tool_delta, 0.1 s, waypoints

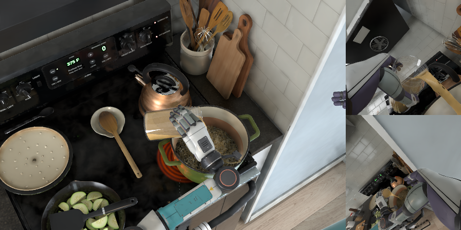R 463 917 630, -95 29 -13, -4 30 95, 93, tips 15 -10 122, 21 103 119, 4 105 123, -13 105 119, -28 101 98. L 56 1113 707, -58 40 71, 21 91 -34, 87, tips 19 5 123, 19 -99 120, 4 -95 124, -12 -93 120, -28 -95 102. Camera 1330, 2 84 55, 100 -2 0

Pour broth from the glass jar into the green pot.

R500499500500500500500 L500498498501500501485t498452494i501520503m500513499r500501500l500500500
